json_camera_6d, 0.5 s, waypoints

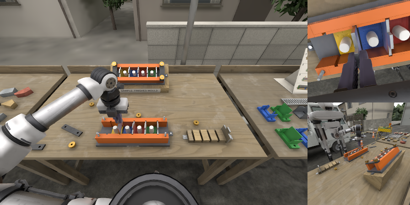R -161 81 553, 0 70 71, 100 -1 1, 5. Base. Head 0 45. Camera 572, 0 -71 -71
{"arm": {"position": [-0.161, 0.081, 0.553], "rotation": [-0.010, -0.712, 0.702, 1.000, -0.007, 0.007], "gripper": 0.005}, "base": [0.000, 0.000, 0.000], "head": [0.000, 0.786]}

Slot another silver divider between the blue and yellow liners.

{"arm": {"position": [-0.161, 0.089, 0.561], "rotation": [-0.010, -0.711, 0.703, 1.000, -0.007, 0.008], "gripper": 0.000}, "base": [0.000, 0.000, 0.000], "head": [0.000, 0.786]}
